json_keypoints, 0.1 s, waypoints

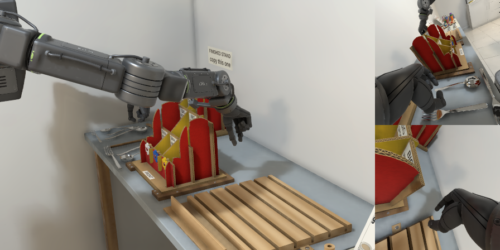R 670 -134 122, 6 -18 -98, 80 59 -6, 14, tips 13 21 105, 13 58 105, 5 36 62, -8 34 56, -18 33 50. L 507 303 84, -14 -19 -97, -48 87 -10, 6, tips 14 -26 90, 15 -52 91, 6 -36 62, -9 -34 55, -18 -33 50. Base. Camera 36 -1334 612, 36 88 -31, 92 -39 -6
{"right": {"points": [662.1, -111.9, 239.9, 656.0, -143.9, 123.1, 683.2, -123.9, 121.1], "thumb": [12.5, 20.8, 104.6], "index": [12.6, 58.0, 105.1], "middle": [5.5, 36.5, 62.1], "ring": [-8.3, 34.0, 55.7], "little": [-18.0, 33.1, 49.7]}, "left": {"points": [524.0, 326.1, 200.1, 500.6, 314.6, 82.3, 513.1, 292.1, 84.9], "thumb": [14.5, -25.7, 90.1], "index": [14.9, -52.0, 91.1], "middle": [5.5, -36.4, 62.2], "ring": [-8.8, -33.9, 55.2], "little": [-17.9, -32.8, 50.4]}, "base": [0.0, 0.0, 0.000]}

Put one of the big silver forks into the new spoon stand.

{"right": {"points": [661.3, -112.3, 240.0, 655.7, -143.7, 123.1, 683.0, -123.8, 121.4], "thumb": [12.4, 20.9, 104.6], "index": [12.3, 57.5, 105.2], "middle": [5.4, 36.7, 61.8], "ring": [-8.3, 34.1, 54.3], "little": [-17.6, 33.1, 48.9]}, "left": {"points": [526.5, 322.5, 186.4, 512.9, 323.3, 66.5, 521.4, 299.9, 68.0], "thumb": [14.3, -25.3, 89.2], "index": [14.2, -52.8, 91.0], "middle": [5.5, -36.4, 63.0], "ring": [-9.0, -34.0, 54.8], "little": [-17.4, -32.6, 50.1]}, "base": [0.8, 0.2, -0.001]}
